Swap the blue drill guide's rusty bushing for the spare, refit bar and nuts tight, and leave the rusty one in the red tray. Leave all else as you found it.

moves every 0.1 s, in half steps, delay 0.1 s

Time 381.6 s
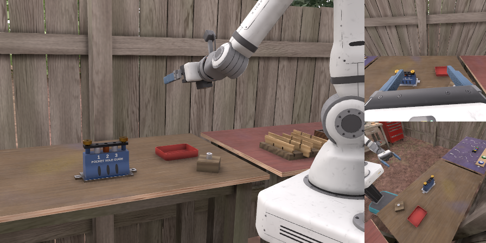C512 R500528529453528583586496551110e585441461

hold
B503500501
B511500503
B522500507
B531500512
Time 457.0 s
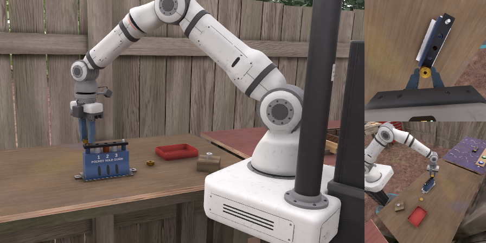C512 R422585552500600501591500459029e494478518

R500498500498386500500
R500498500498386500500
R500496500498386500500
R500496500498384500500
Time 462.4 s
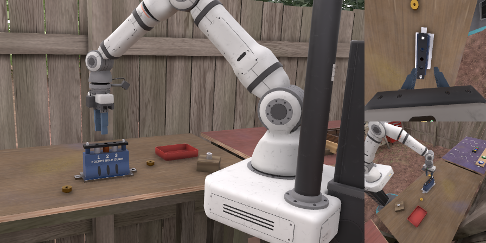C512 R435579556500600499552499414043e503470520

R506542510502514500500
R502538500
R502530500500502500500
R500516500
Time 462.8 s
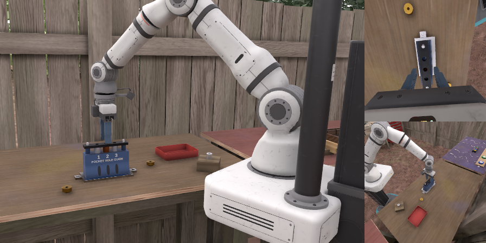C512 R436587558500600500543500410043e501473522

hold
hold
R502498500500500500469
hold
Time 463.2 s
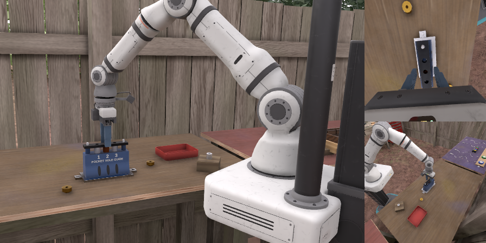C512 R436589558500600500543500410043e500474522

R500500500
hold
hold
hold
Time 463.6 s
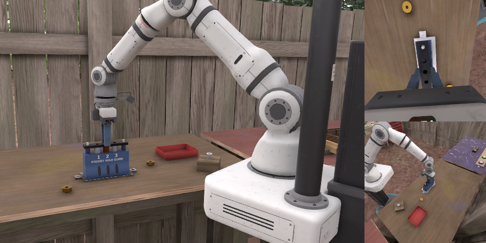C512 R436589558500600500543500410026e500474522

hold
hold
R500488500
R500474498
R500464498
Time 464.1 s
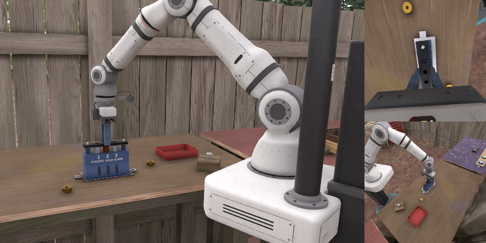C512 R436586558500600500543500410026e501472521

R504462494
R514464474
R524472450
R534494430
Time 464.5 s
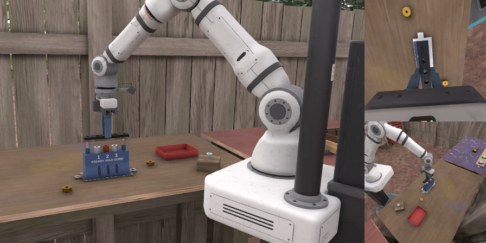C512 R439579553500600500543500410026e505467517

R540524420
R538552426
R532570436
R526584450
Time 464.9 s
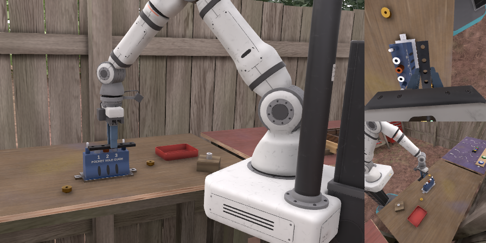C512 R446589538500600500543500410026e506464511

R520590462
R514588476
R508578486
R504560494
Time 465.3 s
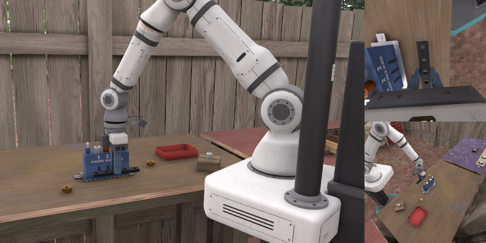C512 R449608532500600500543500410026e497472512

R502542498
R500526500
R500518500500500500516
R500510500
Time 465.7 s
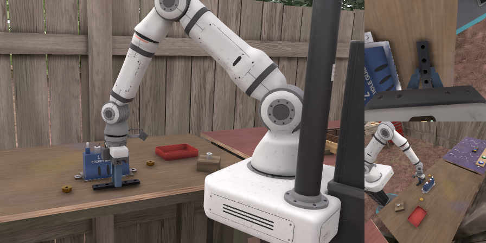C512 R449615531500600500543500410026e494476514

hold
hold
hold
hold
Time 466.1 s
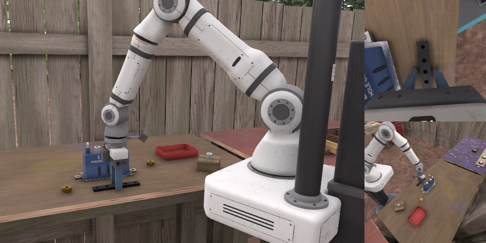C512 R449615531500600500543500410042e493477514

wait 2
R500484500500500500494
R500464500
R500440502
R498422506
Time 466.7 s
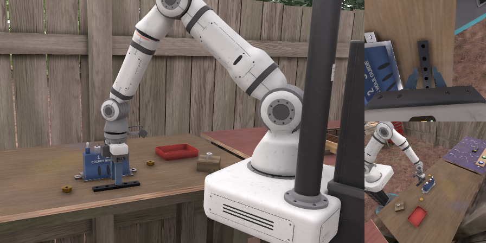C512 R449608531500600500543500410036e497472512

R492408516
R486402526
R480406540
R472414552
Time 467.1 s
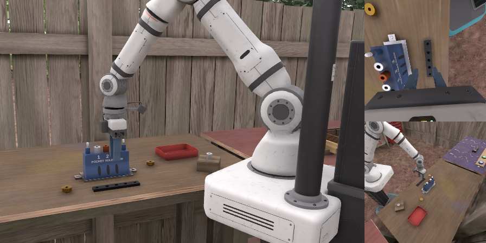C512 R447588537500600500543500410036e507463511

R466428568
R462446576
R462476576
R466502568
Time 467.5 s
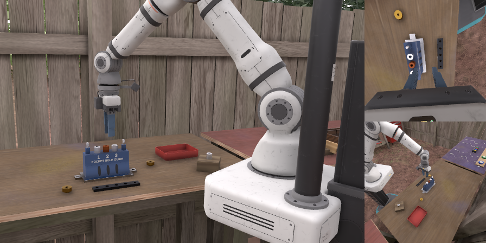C512 R439576552500600500543499410036e507465516

R478520546
R490524522
R498516506
hold
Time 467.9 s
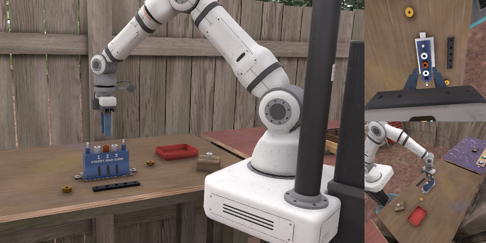C512 R436580558501600500543499410036e503470520

hold
hold
R500510498
R500524498
R500538498
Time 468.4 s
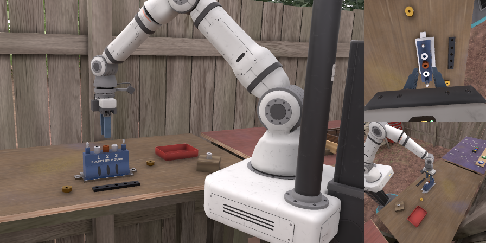C512 R436583558500600500543500410036e502471521

R500544500
R500540500
R500530500500498502500
R500522500
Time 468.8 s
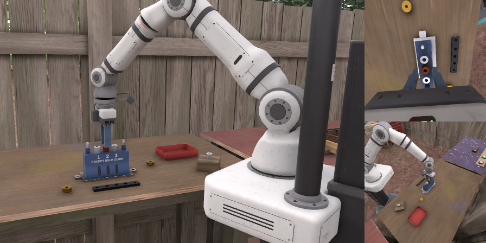C512 R436591558500600500543500410036e499475522

R502516500
hold
R500502500
R500500500500500500473
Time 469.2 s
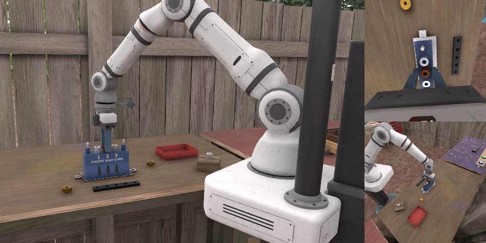C512 R436593558500600500543500410036e499476523

hold
hold
hold
hold
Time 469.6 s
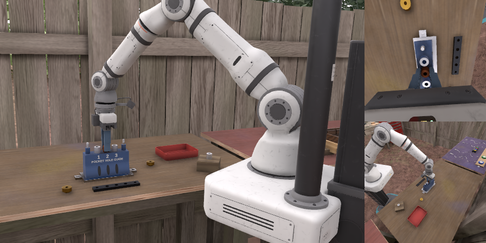C512 R436594558500600500543500410020e499476523

hold
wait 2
R500482500
R500464500
R500448500502500498500
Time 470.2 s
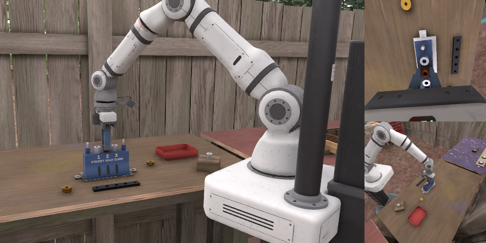C512 R436590558500600500543500410020e500474522

R502436502504498496500
R510422508510494490500
R522412520516490482500
R538410536520488476500
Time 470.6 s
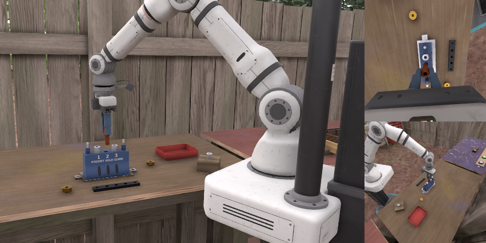C512 R438574560507600507547503412020e504468518

R552416550522486474500
R568430562522484476500
R576446570522484476500
R580462576522484478500
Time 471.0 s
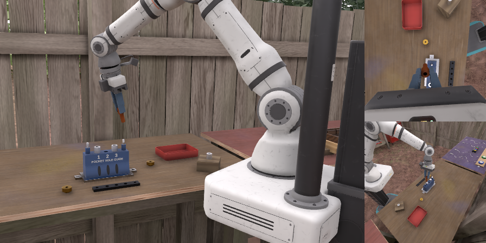C512 R452559573522595524557507418020e511463517

R582476580522482478500
R584490580520482478500
R584502580520480480500
R582516580520478480500
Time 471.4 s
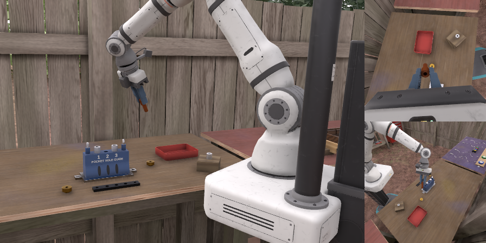C512 R469556590532585541569509428020e517460519

R580526576518478480500
R576538572516478482500
R570552570516476484500
R564566562514476484500
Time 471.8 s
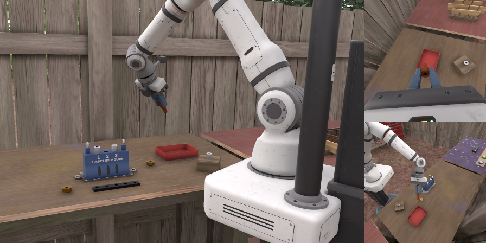C512 R485563605535575557580507441020e519461525

R556578554514474486500
R544588544512474486500
R534596534510474488500
R522596522510476490500
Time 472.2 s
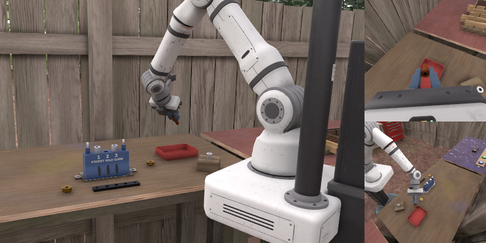C512 R495581616530566569590503457020e516468535

R514586514508478492500
R506562506504482494500
R502540500502488496500
R502520498
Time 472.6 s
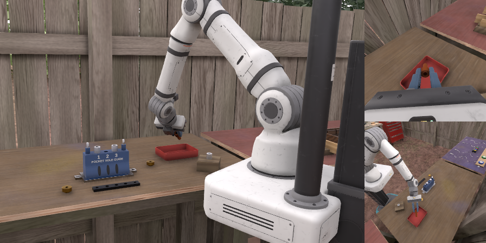C512 R497595618524561575595500470020e512477542

hold
R500500500
hold
R500502500
R498510506
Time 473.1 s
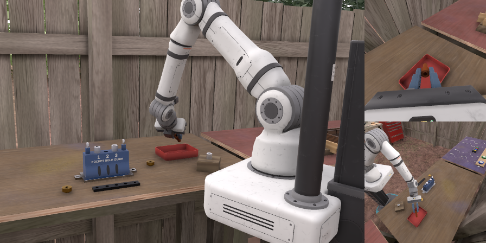C512 R496596618524561576595500470020e512478542

R496520510
R496534510
R498542506
R498540504
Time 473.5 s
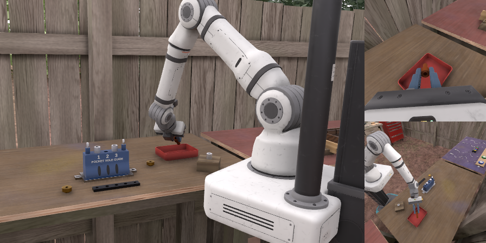C512 R496601619524561575595500470020e509483545

R500530502
R500520500
R500516498500500500516
R500508498
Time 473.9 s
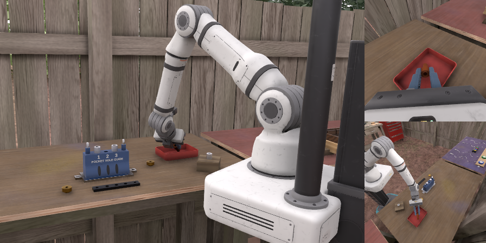C512 R496608620524561576595500470020e508487548

hold
R500502500
hold
hold
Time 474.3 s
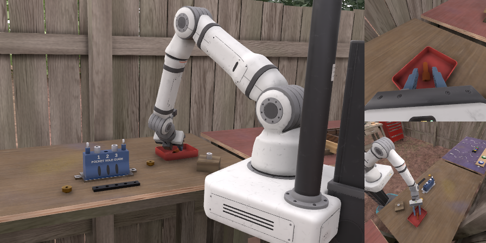C512 R496608620524561576595500470036e507488548

hold
hold
R500484500
R502468500500502500503
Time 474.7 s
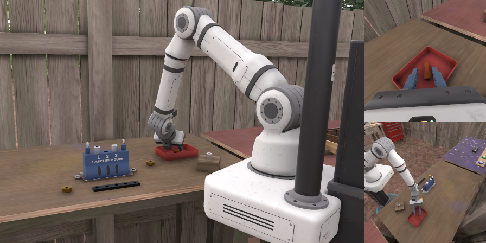C512 R496608620524561575595500470036e508487547

R504456498496504498500
R506454494490508494500
R514456486482514490500
R522464478476518488500
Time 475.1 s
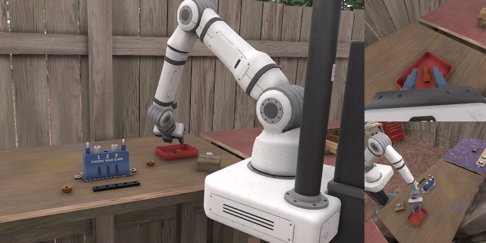C512 R497599619529564571594496466039e511479543

R528472470472518490500
R532478464470518492500
R534482460468516496500
R536484458468516500500
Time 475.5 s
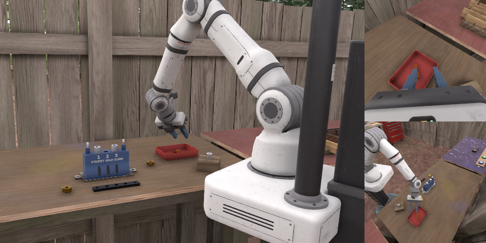C512 R503593612542574552588481456039e516474541

R536486456466516504500
R536488456466514508500
R536490454468512512500
R538492452470512516500
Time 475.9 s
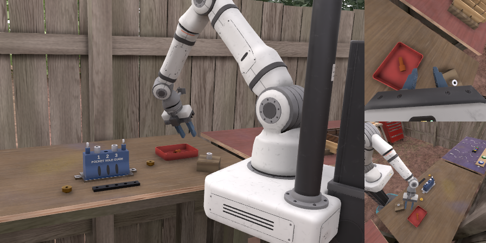C512 R510591603542586528584474453039e523468540

R536494450472510522500
R536496452476508524500
R536496452480508528500
R536498450482508530500
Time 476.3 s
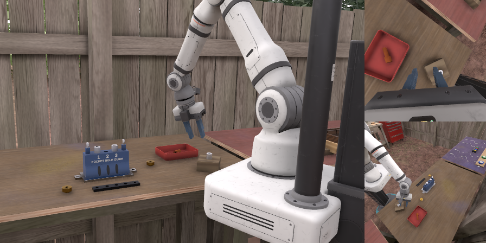C512 R518590593529595509585479452039e534461537

R538502452488506532500
R536508456492506532500
R526514466496506526500
R514516480498504518500
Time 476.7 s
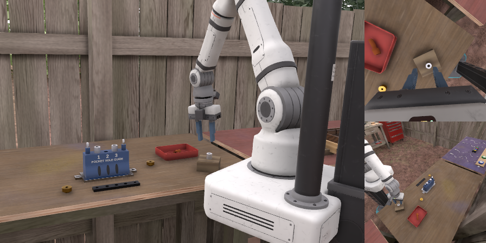C512 R526591583506600500586495449039e544456534

R504510490500502510500
hold
hold
R500500500
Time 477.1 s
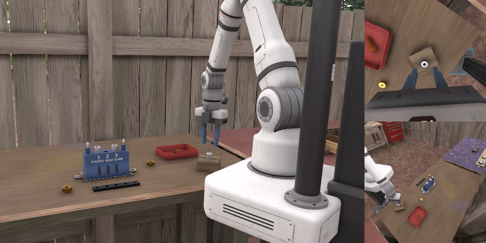C512 R527593581500600500585500448039e546456534

R500504502
R500516504
R500532508
R500544508
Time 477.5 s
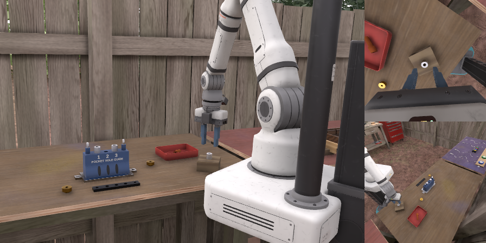C512 R527595582500600500585500448039e544458537

R502548504500498500500
R502538500
R500526498
hold
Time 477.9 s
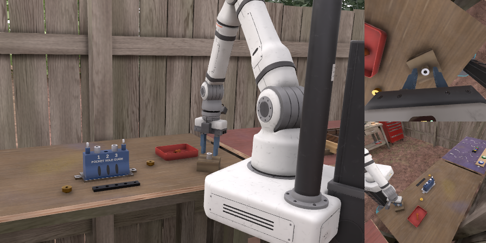C512 R527604582500600500586500449039e542462544

R500504500
hold
R500500500500500500470
hold
hold
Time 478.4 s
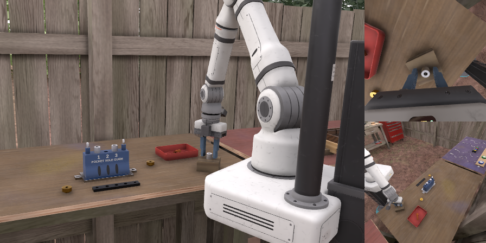C512 R527605582500600500586500449038e542463544

hold
hold
hold
hold
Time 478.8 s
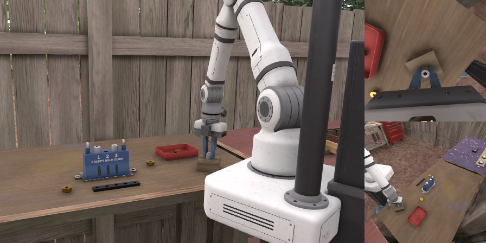C512 R527605582500600500586500449019e542463544

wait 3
R500482500
R500462500
R500446498500502500500
R498434498500504500500
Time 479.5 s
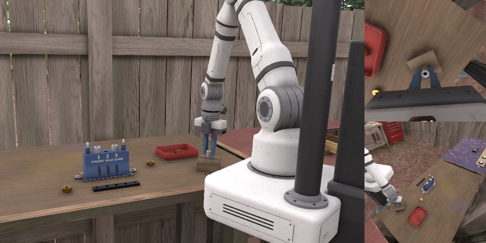C512 R527600582500600500586500449019e544459539

R482420496500508500500
R464412492500514500500
R440416484500516500500
R422426480500516500500
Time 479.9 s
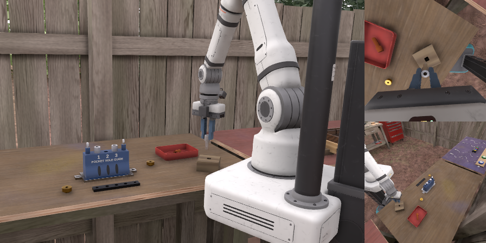C512 R522583581500600500582500442019e546451526

R408440476498516500500
R402452474498518500500
R398462472500518500500
R394470472500516500500
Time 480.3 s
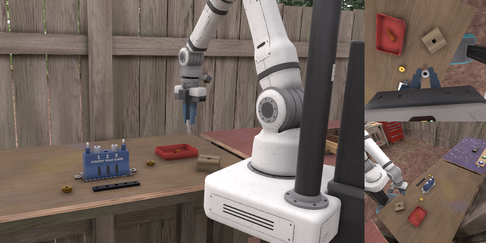C512 R502570576501600500574499432019e540449519

R392478472500516500500
R392484472500518502500
R392490470500518502500
R392494470500516502500
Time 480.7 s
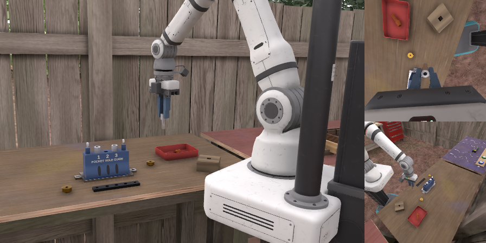C512 R479566569501600500564500423019e531452517

R390502472500516500500
R390508472500516500500
R392516470500516502500
R396524472500518502500
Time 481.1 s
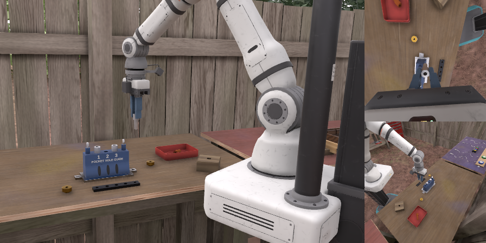C512 R455567563501600500555500416019e517459518

R408538476500516500500
R424550480500514500500
R456554488500510502500
R484548494500506502500
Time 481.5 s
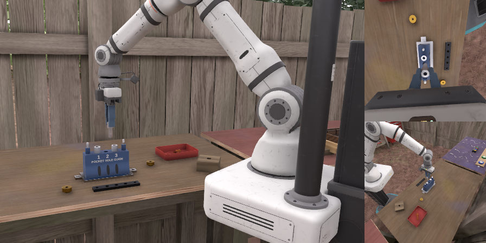C512 R437575558501600500545500411019e505468519

R498540500
R500534500
R502520500
hold
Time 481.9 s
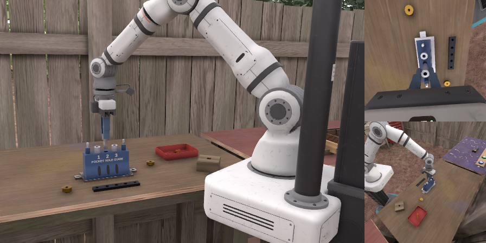C512 R436584558501600500543500410019e502471521

hold
hold
hold
R500504500
R500508500
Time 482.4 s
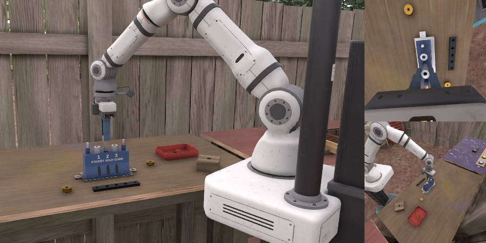C512 R436584558500600500543500410019e502472521

R500510500
R500510500
R500512500
R500512500
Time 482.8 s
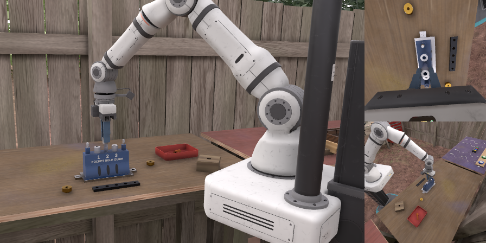C512 R436586558500600500543500410019e501473521

R500512500
R500512500
R500510500
R500510498
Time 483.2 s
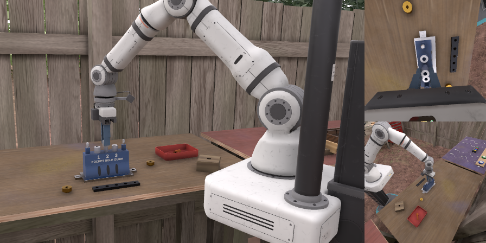C512 R436589558500600500543500410019e500474522

R500510498
R500510500
R500510500
R500510500
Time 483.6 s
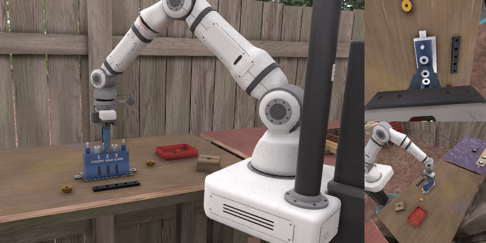C512 R436591558500600500543500410019e499475522

R500510498
R500512498
hold
R500506498
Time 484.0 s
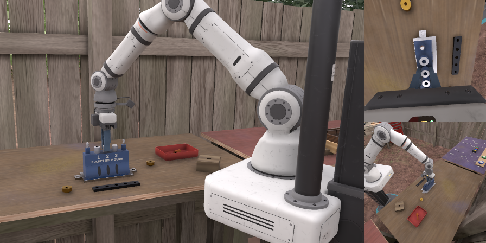C512 R436593558500600501543500410019e499476523

hold
R500506498498502500500
hold
R500500500500500500500
hold
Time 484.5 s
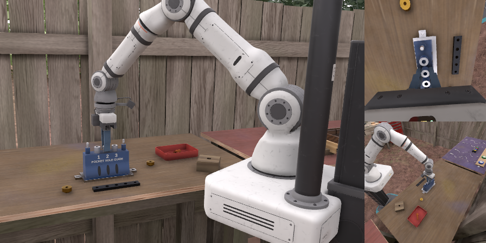C512 R436593558500600500543500410019e499476523

hold
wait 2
R500500500500500500517
hold
hold
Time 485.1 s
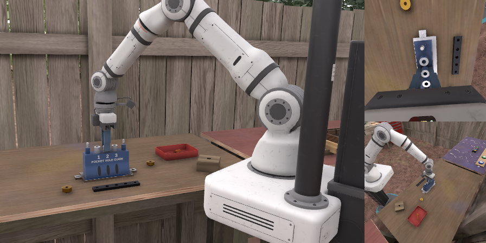C512 R436593558500600500543500410022e499476523

hold
hold
hold
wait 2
R500486498500500500508
